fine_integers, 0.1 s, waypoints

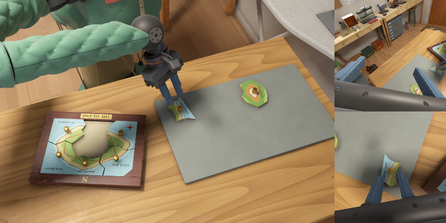R 573 -96 72, 43 12 -89, 28 -96 0, 32. L 717 247 461, 58 -67 -46, -81 -42 -40, 110. Camera 1066 -466 913, -46 32 -83, 57 82 0
57293,-9596,7221,-29689,-4237,-7029,3230,71724,24715,46059,19918,-15591,15021,11000

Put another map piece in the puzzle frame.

57569,-9553,7021,-29694,-4235,-7028,3230,71741,24737,46077,19916,-15607,15026,11000
